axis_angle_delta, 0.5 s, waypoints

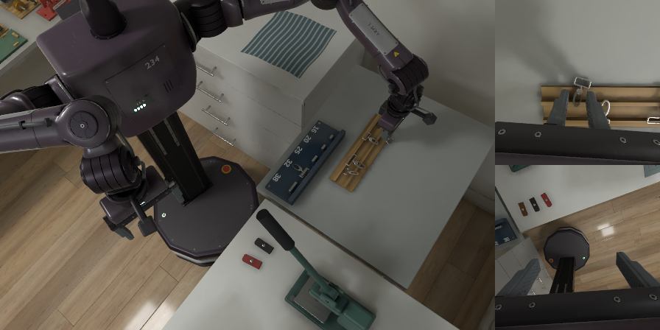R 415 -155 378, 0 0 -100, 0 -100 0, 110. L 481 530 32, -1 0 -100, 18 -98 0, 25. Base. Camera 790 -106 1090, -42 20 -88, 61 79 -11

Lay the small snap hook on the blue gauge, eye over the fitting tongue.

right position: 0.1 0.0 0.0; rotation: 0.76 -0.65 0.00 0.1
left position: 0.1 0.0 -1.1; rotation: 0.47 -0.74 0.48 0.6; gripper: 1.7
base: 0.0 0.0 0.0
